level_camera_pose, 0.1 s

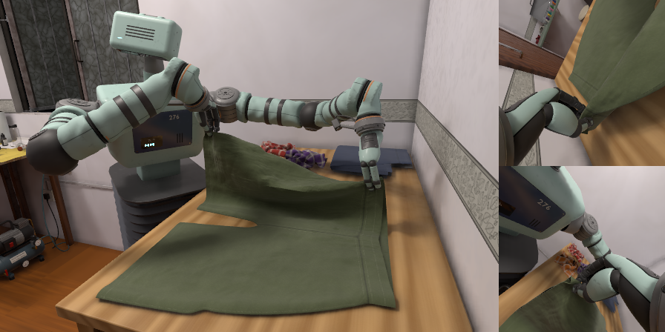R -109 175 825, 9 97 24, 34 -26 90, 0, tips 13 36 103, 17 47 105, 4 44 104. L 270 274 668, 29 95 7, 31 -17 93, 1, tips 17 -35 103, 19 -50 105, 4 -47 104. Base. Camera 1160, -1 31 95, 100 4 0
R473544456509597524534474590000t500500500i500500500m500500500 L568569417529595507531483593001t500500500i500500500m500500500 B500500500

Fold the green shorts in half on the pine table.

Rt503526486i500480490m501492496 L568569417529595507531483593000t500475486i498519491m500507496
